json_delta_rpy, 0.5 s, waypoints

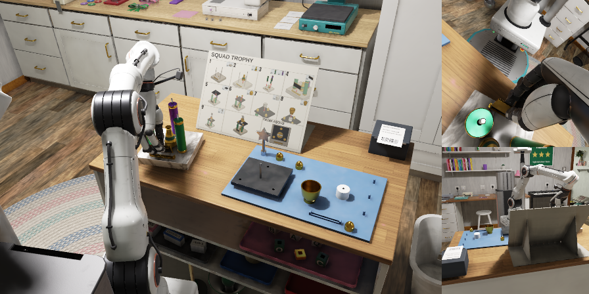R 571 108 868, 22 -9 -97, -97 5 -23, 0, tips 22 58 176, 34 77 178, 9 77 178, -15 61 80, -31 59 72. Base. Camera -438 -347 1650, 78 19 -59, 20 -98 -5

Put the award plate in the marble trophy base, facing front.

{"arm": {"position": {"x": 0.3, "y": 0.7, "z": -9.0}, "rotation": {"roll": -0.1, "pitch": 0.6, "yaw": 0.0}, "thumb": {"thumb_x": 3.1, "thumb_y": 30.1, "thumb_z": -12.2}, "index": {"index_x": -3.7, "index_y": -15.8, "index_z": -6.8}, "middle": {"middle_x": -1.6, "middle_y": -14.9, "middle_z": -7.3}, "ring": {"ring_x": -0.3, "ring_y": 0.5, "ring_z": -0.4}, "little": {"little_x": 0.9, "little_y": -0.6, "little_z": 0.3}}, "base": {"forward": -0.2, "left": 0.0, "turn_left": 0.0}}
